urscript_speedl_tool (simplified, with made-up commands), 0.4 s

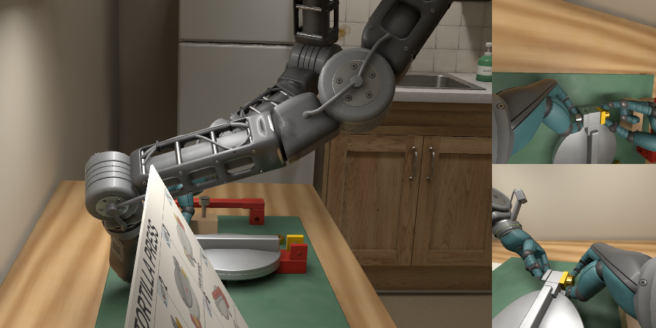R -119 446 1199, 4 74 -67, -100 -2 -8, 10, tips 14 29 124, 16 63 125, 7 43 68, -10 40 60. L -116 449 1119, 59 36 72, 48 -88 5, 6, tips 15 -31 124, 16 -60 125, 7 -44 70, -10 -41 62. Base. Camera 496, 1 25 97, 100 -4 0

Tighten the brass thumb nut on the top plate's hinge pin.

right: speedl(in_tool([-0.004, 0.004, 0.004, 0.97, -0.02, 0.87]), a=5)
right: rq_move(255)
right: set_thumb([0.002, 0.000, 0.000])
right: set_index([0.000, 0.000, 0.000])
right: set_middle([0.000, 0.000, -0.008])
right: set_ring([0.000, 0.003, -0.007])
left: speedl(in_tool([-0.001, 0.005, 0.001, 0.95, -0.01, 0.86]), a=5)
left: rq_move(255)
left: set_thumb([0.001, -0.002, -0.001])
left: set_index([0.000, 0.000, 0.000])
left: set_middle([0.000, 0.000, -0.007])
left: set_ring([0.000, 0.000, -0.006])
set_base([0.000, 0.000, 0.000])
